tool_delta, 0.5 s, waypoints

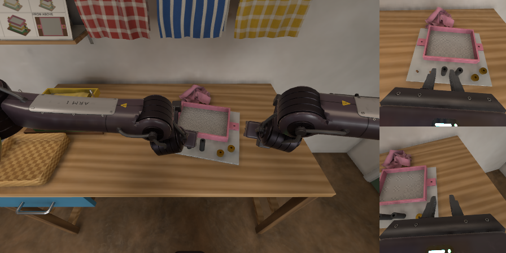R 234 431 381, 17 71 68, 97 -1 -23, 32. L -19 457 386, 16 71 68, 98 0 -22, 32. Base. Head 0 47. Camera 593, 0 73 68, 100 0 0

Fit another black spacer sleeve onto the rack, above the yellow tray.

R500500500 L476509571501501500500 B500500500
